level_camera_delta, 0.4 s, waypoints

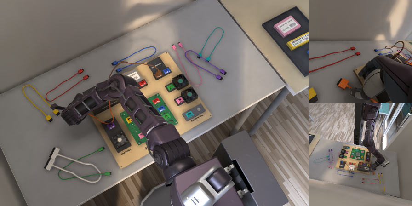R -289 1529 653, -27 96 13, 43 0 90, 19, tips 13 17 105, 13 62 106, 5 36 62, -8 34 55, -18 33 50. Base. Camera 1583, 3 92 40, 100 -3 0

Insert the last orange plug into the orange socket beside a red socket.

R477541510499500498501t500500500i500500500m500500500r499500500l500499500 B500500500
